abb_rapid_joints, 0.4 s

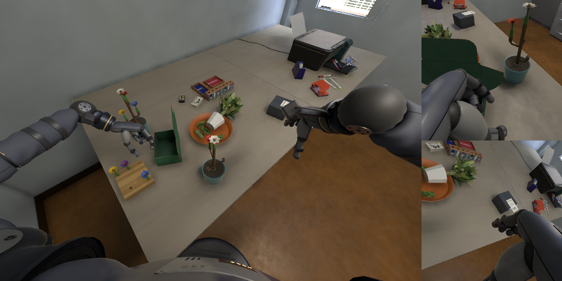R joints 68 56 -55 137 57 -100 69, 440 -192 328, 0 0 -100, 100 0 0, 96, tips 15 -12 123, 21 106 124, 4 106 125, -13 107 122, -28 104 102. L joints 38 68 -47 90 123 -71 -33, 437 300 188, -44 -39 -81, -65 76 0, 24, tips 15 -20 125, 15 -74 125, 6 -43 74, -10 -40 66, -21 -39 59. Torso joints 729. Base. Camera 125 9 684, 61 7 -79, 12 -99 0
T_ROB_R: MoveAbsJ [68.1,55.5,-54.9,137.4,57.2,-99.6,69.0], vmax, fine, tool0;
T_ROB_R: g_MoveTo 96.0;
T_ROB_R: Set_thumb [14.9,-12.0,123.1];
T_ROB_R: Set_index [21.1,105.6,124.2];
T_ROB_R: Set_middle [3.9,106.3,125.3];
T_ROB_R: Set_ring [-12.5,106.7,121.6];
T_ROB_R: Set_little [-28.1,104.4,102.2];
T_ROB_L: MoveAbsJ [37.9,68.5,-47.3,89.8,122.9,-71.2,-33.1], vmax, fine, tool0;
T_ROB_L: g_MoveTo 23.8;
T_ROB_L: Set_thumb [15.3,-19.7,124.7];
T_ROB_L: Set_index [14.8,-74.1,125.2];
T_ROB_L: Set_middle [6.1,-42.9,73.9];
T_ROB_L: Set_ring [-10.2,-39.9,65.9];
T_ROB_L: Set_little [-21.2,-39.4,59.3];
Set_torso [728.9];
Set_base [0.0,0.0,0.0];

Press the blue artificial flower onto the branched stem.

T_ROB_L: MoveAbsJ [30.1,64.6,-46.9,76.1,124.8,-70.3,-46.7], vmax, fine, tool0;
T_ROB_L: g_MoveTo 23.7;
T_ROB_L: Set_thumb [15.4,-19.8,124.7];
T_ROB_L: Set_index [14.7,-74.0,125.2];
T_ROB_L: Set_middle [6.1,-43.1,74.2];
T_ROB_L: Set_ring [-10.3,-39.8,65.8];
T_ROB_L: Set_little [-21.6,-39.4,59.2];
